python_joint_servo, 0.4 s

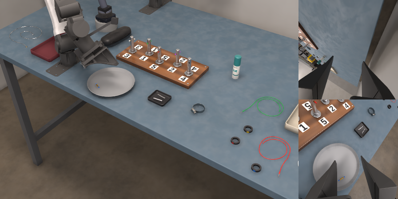R joints -24 -35 146 40 68 103, 316 -302 108, 57 15 -81, 73 -55 41, 64. L joints -28 -5 116 56 53 -33, 331 349 107, 44 -44 -78, 26 89 -36, 75. Camera 1127 -1141 905, -47 60 -65, 80 60 -3
right.servo_j([-0.420, -0.609, 2.540, 0.696, 1.194, 1.794])
right.gripper.move(0.064)
left.servo_j([-0.481, -0.086, 2.029, 0.969, 0.931, -0.580])
left.gripper.move(0.075)

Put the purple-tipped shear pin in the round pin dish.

right.servo_j([-0.383, -0.425, 2.442, 0.619, 1.097, 1.326])
right.gripper.move(0.044)
